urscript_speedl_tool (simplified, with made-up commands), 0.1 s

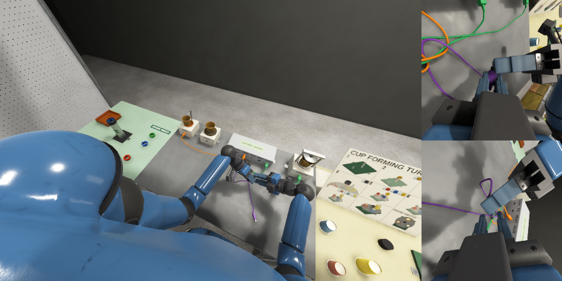R 251 725 321, -65 55 53, -21 -80 56, 26. L 218 727 314, 60 75 -28, 43 -59 -68, 17. Base. Camera 815, 0 78 63, 100 0 0

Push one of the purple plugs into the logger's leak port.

right: speedl(in_tool([0.007, -0.017, -0.093, 0.13, -0.14, 0.31]), a=5)
right: rq_move(185)
left: speedl(in_tool([0.000, 0.000, 0.000, 0.00, 0.00, 0.00]), a=5)
left: rq_move(254)
set_base([0.000, 0.000, 0.00])
